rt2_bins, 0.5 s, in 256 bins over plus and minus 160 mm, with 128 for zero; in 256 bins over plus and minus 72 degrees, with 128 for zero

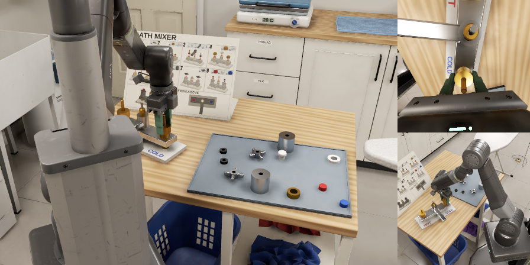R 413 -310 90, 0 0 -100, 64 -77 1, 40. Base. Camera -660 67 737, 78 -36 -51, -42 -91 0

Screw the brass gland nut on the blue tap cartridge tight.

0 128 128 128 128 128 23 175 128 128 128
